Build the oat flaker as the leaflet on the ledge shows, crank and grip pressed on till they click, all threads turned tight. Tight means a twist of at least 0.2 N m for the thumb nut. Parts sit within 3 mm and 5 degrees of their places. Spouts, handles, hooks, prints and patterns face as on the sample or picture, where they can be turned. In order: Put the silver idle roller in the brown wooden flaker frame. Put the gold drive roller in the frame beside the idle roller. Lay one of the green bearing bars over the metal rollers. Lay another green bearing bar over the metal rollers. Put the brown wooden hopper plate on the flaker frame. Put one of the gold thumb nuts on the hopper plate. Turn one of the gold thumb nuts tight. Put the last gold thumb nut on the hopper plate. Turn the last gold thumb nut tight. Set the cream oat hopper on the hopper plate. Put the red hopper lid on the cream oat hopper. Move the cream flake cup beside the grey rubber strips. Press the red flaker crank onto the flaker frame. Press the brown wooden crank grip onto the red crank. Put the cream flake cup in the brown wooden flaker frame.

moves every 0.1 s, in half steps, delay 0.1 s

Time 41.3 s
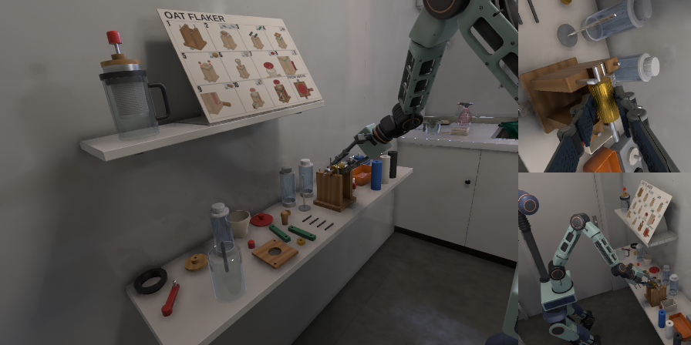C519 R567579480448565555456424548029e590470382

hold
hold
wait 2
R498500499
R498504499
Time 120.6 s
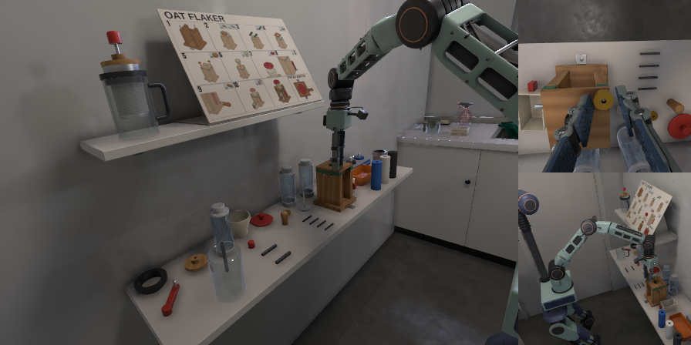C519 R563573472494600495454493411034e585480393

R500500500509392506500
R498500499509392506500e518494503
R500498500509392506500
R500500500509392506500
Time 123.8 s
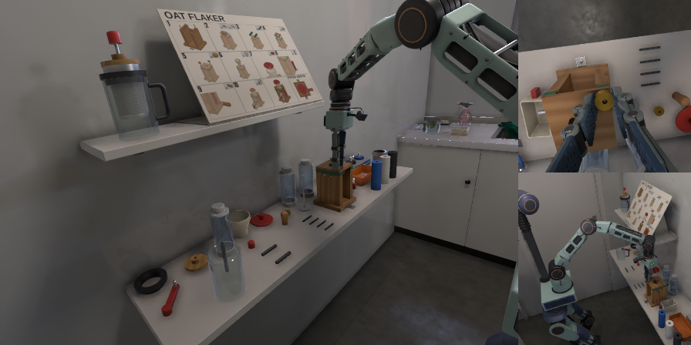C519 R563573472493600496429492430023e583480392

R496498499491606496500
R496498499491608496500e475512492
R496498499493610497500
R496498499493608497500
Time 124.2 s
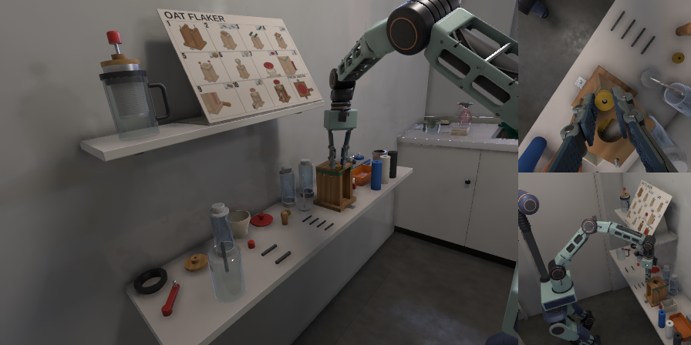C519 R563573472492600496400493505023e578482390

R496498499493608497500
R496498499491608496500e473516492
R496498500491610496500
R496498500491608494500
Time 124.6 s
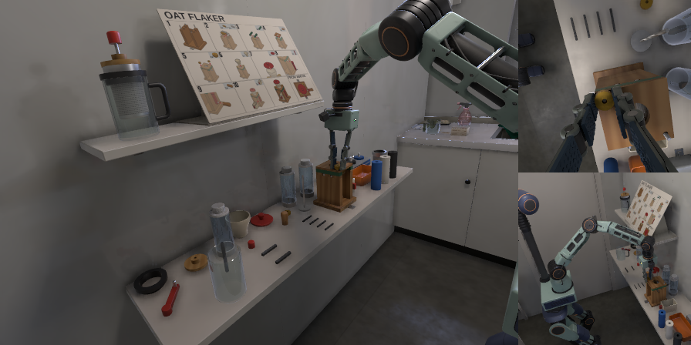C519 R563573472491600497436496577023e573485388

R496498500491608494500
R496498500491608496500
R496498500493608497500e474520494
R497498501491608494500
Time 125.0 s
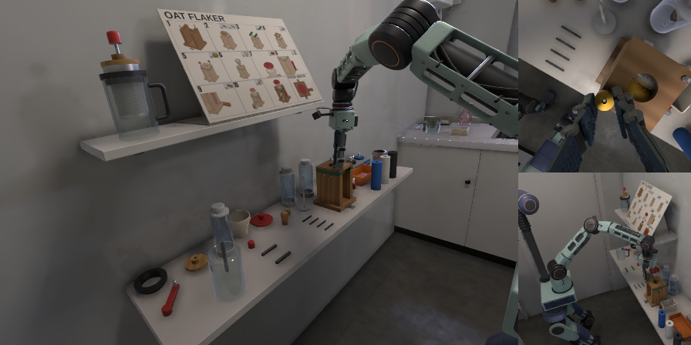C519 R563573472491600498513503599023e568488387

R497498503491610496500
R497498503491610496500
R497498503493610497500e477528499
R497498503493598497500
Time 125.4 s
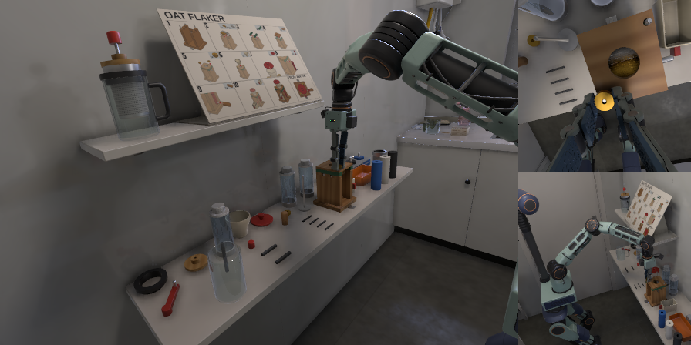C519 R563573472493600498581507558023e563493386

R499498502496558499500
R501500498502478501500
hold
hold
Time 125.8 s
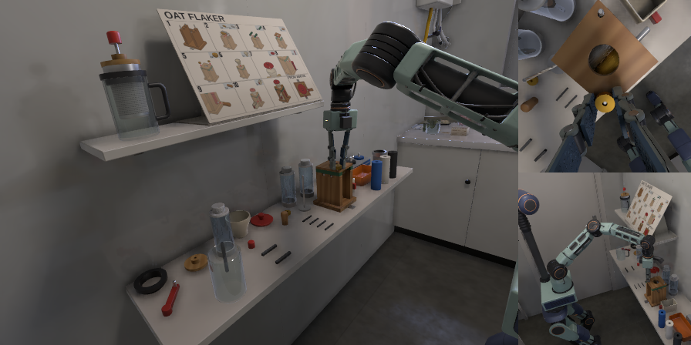C519 R563574472494600499596506528024e561495385

hold
R500500500499502502500
R500500500499504502500
R500500500499508502500
R500500500499512502500
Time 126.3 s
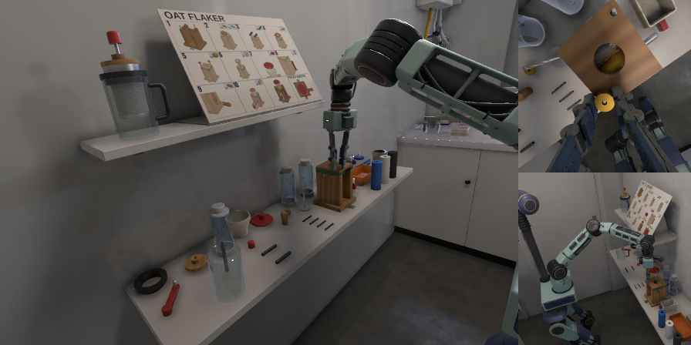C519 R563574472494600499594506533023e561495385

hold
hold
R500500500498502499514
hold
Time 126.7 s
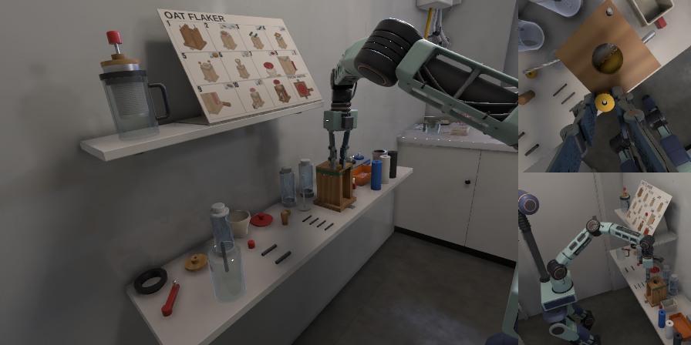C519 R563574472493600499596507529024e561495385

hold
hold
hold
R500500500
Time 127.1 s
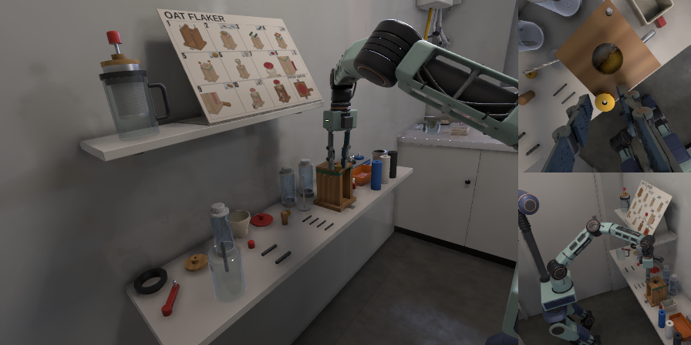C519 R563573472494600499596506528038e561495386

hold
hold
hold
hold
hold
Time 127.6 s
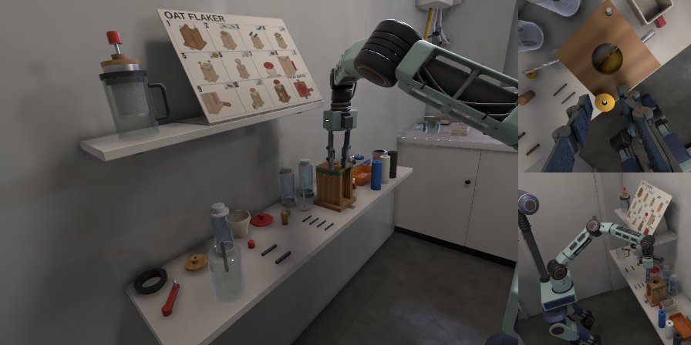C519 R563573472494600498596506528038e561495386

hold
hold
R502482501
R506464500
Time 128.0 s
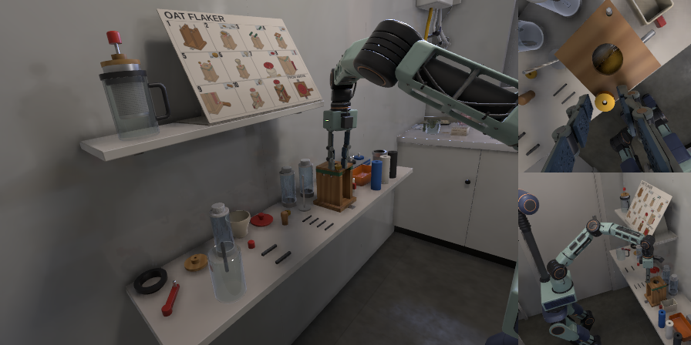C519 R563573472494600498596506528038e561495386

R524460492501502503500
R541470484504502506500e509470478
R548488470508502507500
R545510456510502508500
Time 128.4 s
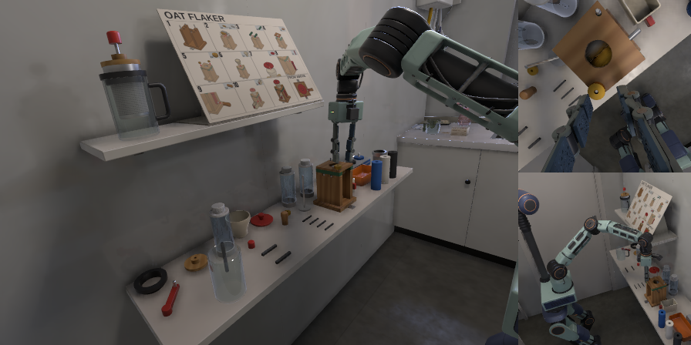C519 R568566470492600500596508527038e563490383

R513530451510502508500
R473544453510502508500
R438552461517500507500
R419550470526498506500
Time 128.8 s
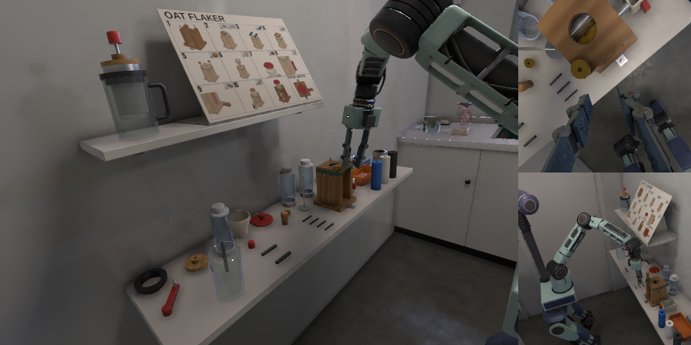C519 R571572460484598508596513526038e563483371

R409546479526496504500e465510430
R407546489523496501500
R406546498520496499500
R404542503520494499500
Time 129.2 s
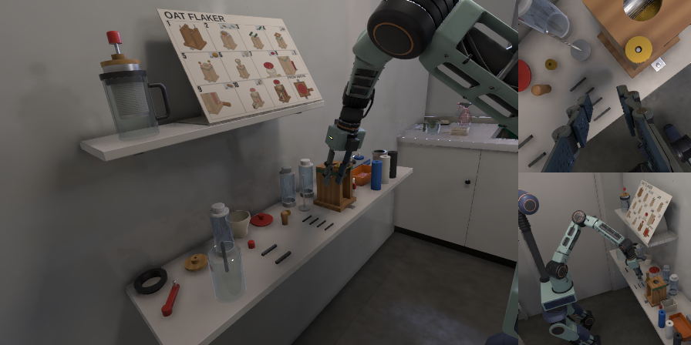C519 R551583456481595526594511531038e556484357

R404540509520494499500
R404540514520494499500
R410540521520494499500e461558485
R419538526516494498500
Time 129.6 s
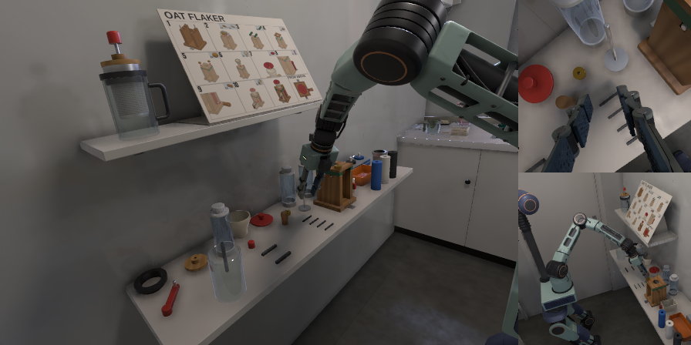C519 R530592458481590538593504536038e547494350

R440532526510496497500
R466526521503498499500
R487512512
R496504505
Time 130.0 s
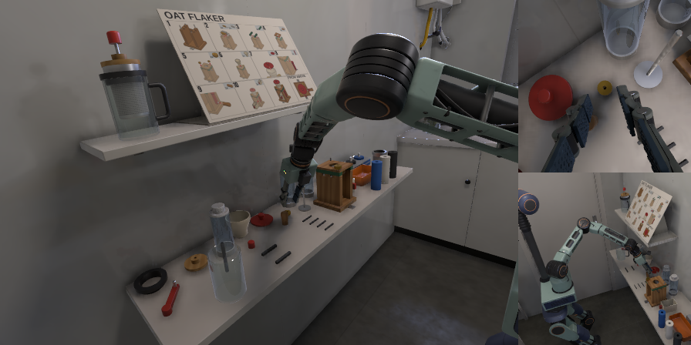C519 R517599463482588544592499539038e541505351

hold
hold
R499512508
R496524516
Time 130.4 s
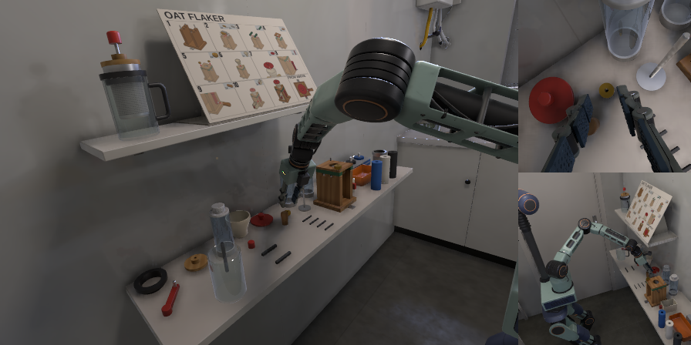C519 R516600463481588544592500539038e541505352

R495532519
R493532519
R494530515
R495528513500498500500
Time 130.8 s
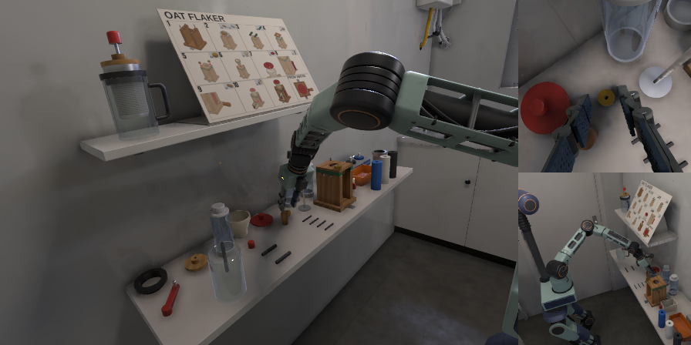C519 R515606467481588544592500539038e540510356

R496522511
R496518509500500500500
hold
R499502502
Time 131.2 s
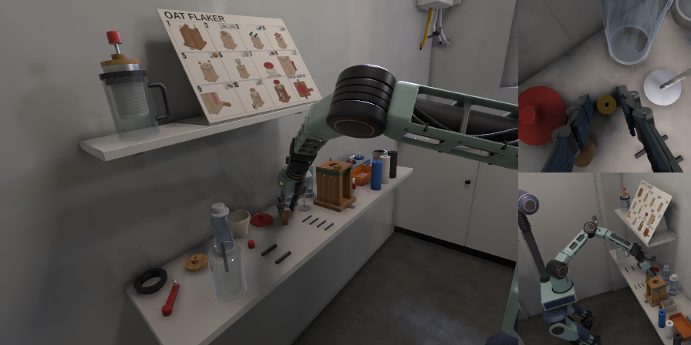C519 R514611469481588544592500540038e540513360

R500498500500500500479
R500500500
hold
hold
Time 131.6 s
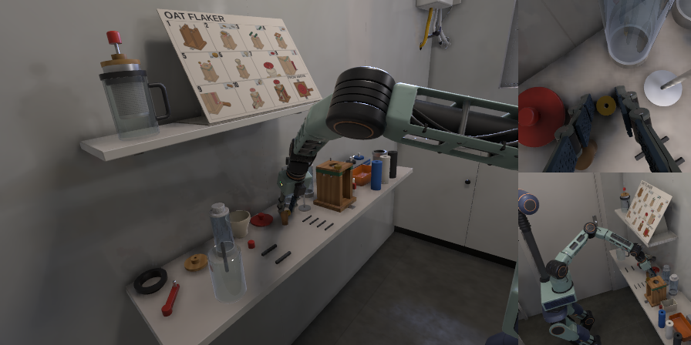C519 R514611470481588544592500539028e540513360

hold
hold
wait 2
R501482498e499496491
R502464494
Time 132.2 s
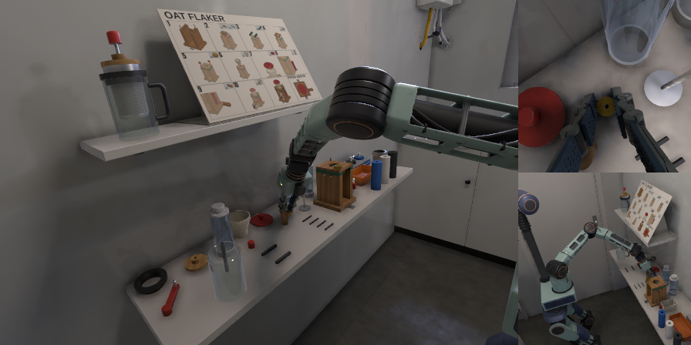C519 R514611470481588544592500539023e540514360

R508452484
R522452476
R547462478500498500500
R574478482e523450490
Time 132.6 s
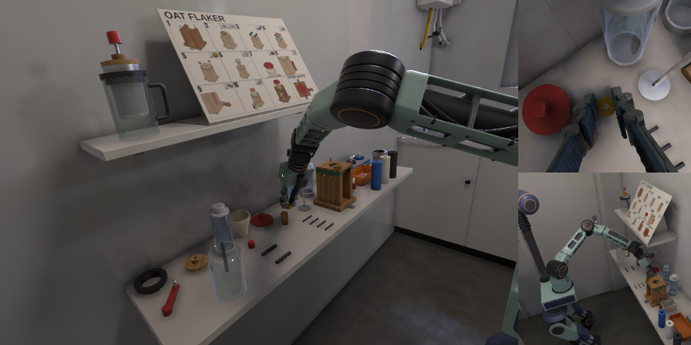C519 R516602467481588544592500539023e541507355

R593488483500498500500e529448498
R600488481500498500500e532446502
R601482479500498500500
R596476480501498498500
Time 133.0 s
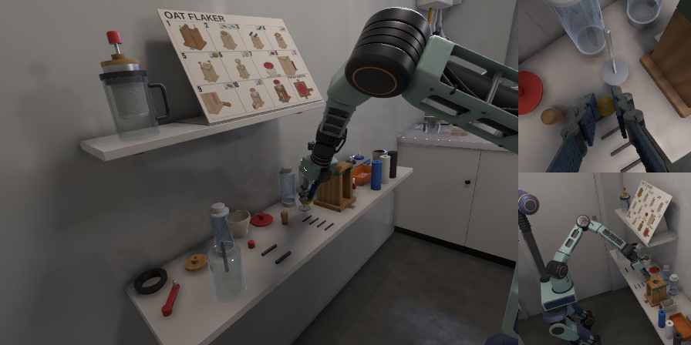C519 R535598462480587544591500541023e547495354

R584464477501498498500
R563452476501498498500e536452480
R521438474500496500500e529460460
R483428472500496500500e521470446
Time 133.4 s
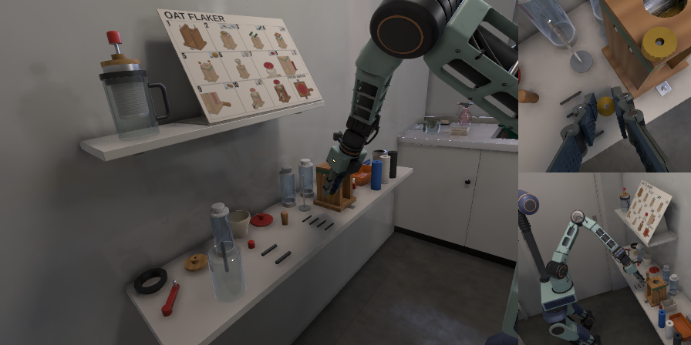C519 R553591457479587545590500543023e556482353

R456422474501496498500e512482438
R442424473499496497500e505492438
R453432471498496499500e505496444
R476442469e512492453
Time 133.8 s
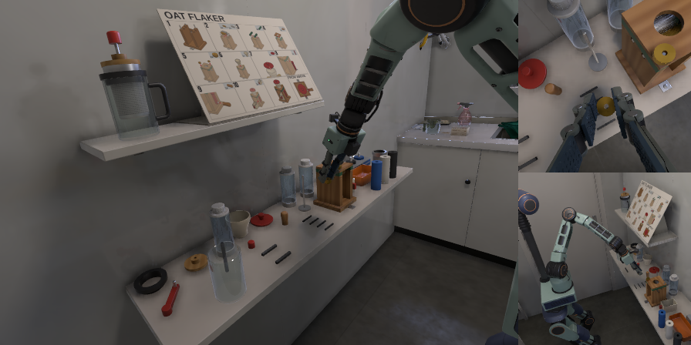C519 R546574451478587544589499545023e560478340

R504460474498498499500
R521478480498498499500
R516492491
hold
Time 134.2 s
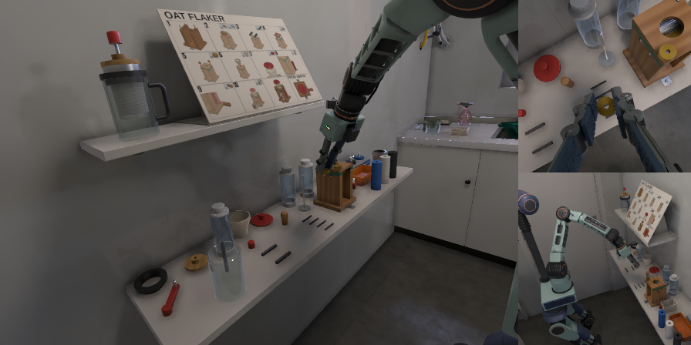C519 R546565445478588543588500547023e563475332

hold
hold
hold
B500497500
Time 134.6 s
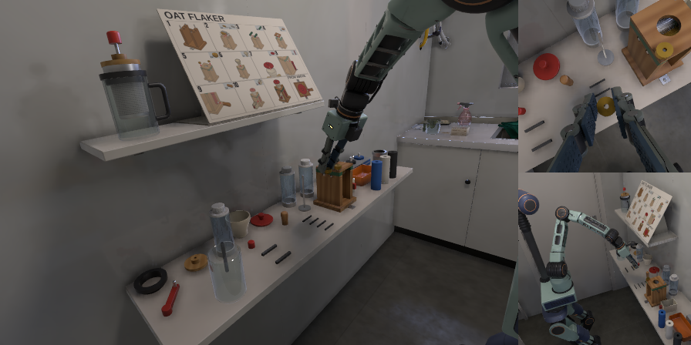C519 R546565445478588543588500547023e564475332

B499492500
B498486500
B497481500
B496476500
